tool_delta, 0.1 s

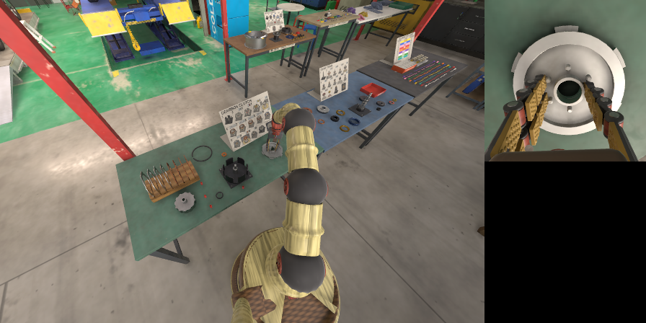R 218 897 770, 0 100 -1, 99 0 -15, 50. Base. Camera 927, 0 81 59, 100 0 0

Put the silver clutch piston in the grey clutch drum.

R500499487500500500490 B500500500
